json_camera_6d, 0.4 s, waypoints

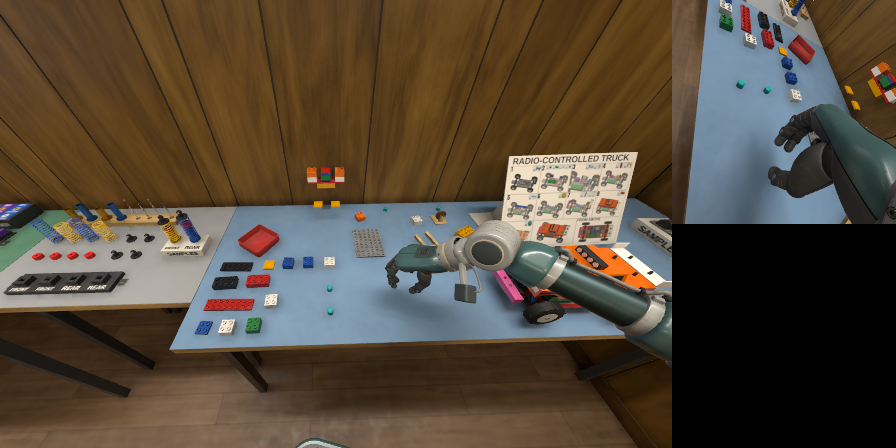R 165 149 543, -1 73 69, -86 -36 36, 27, tips 15 26 124, 24 68 126, 6 68 126, -10 40 66, -21 39 60. Base. Camera 1396, 0 -74 -67
{"arm": {"position": [0.165, 0.149, 0.543], "rotation": [-0.507, 0.586, -0.632, -0.862, -0.357, 0.361], "gripper": 0.027, "thumb": [0.015, 0.026, 0.124], "index": [0.024, 0.068, 0.126], "middle": [0.006, 0.068, 0.126], "ring": [-0.010, 0.040, 0.066], "little": [-0.021, 0.039, 0.060]}, "base": [0.000, 0.000, 0.000]}

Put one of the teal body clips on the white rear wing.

{"arm": {"position": [0.003, 0.190, 0.559], "rotation": [-0.158, 0.662, -0.732, -0.987, -0.132, 0.094], "gripper": 0.027, "thumb": [0.015, 0.026, 0.124], "index": [0.024, 0.068, 0.126], "middle": [0.006, 0.068, 0.126], "ring": [-0.010, 0.040, 0.066], "little": [-0.021, 0.039, 0.060]}, "base": [0.000, 0.000, 0.000]}
